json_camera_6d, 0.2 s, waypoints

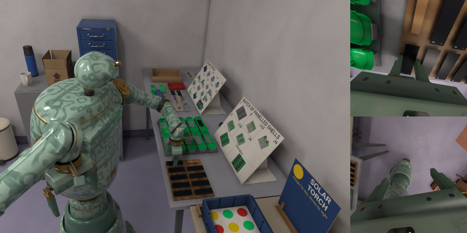R -278 230 719, -4 86 51, -64 37 -67, 110. L -2 235 1322, -5 86 51, 15 51 -85, 31. Base. Camera 895, 6 -86 -51
{"right": {"position": [-0.278, 0.230, 0.719], "rotation": [0.767, 0.354, -0.535, -0.640, 0.370, -0.674], "gripper": 0.110}, "left": {"position": [-0.002, 0.235, 1.322], "rotation": [0.987, -0.038, 0.157, 0.155, 0.511, -0.846], "gripper": 0.031}, "base": [0.000, 0.000, 0.000]}

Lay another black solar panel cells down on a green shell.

{"right": {"position": [-0.278, 0.230, 0.719], "rotation": [0.767, 0.354, -0.535, -0.640, 0.370, -0.674], "gripper": 0.110}, "left": {"position": [-0.001, 0.232, 1.320], "rotation": [0.987, -0.038, 0.158, 0.155, 0.510, -0.846], "gripper": 0.024}, "base": [0.000, 0.000, 0.000]}
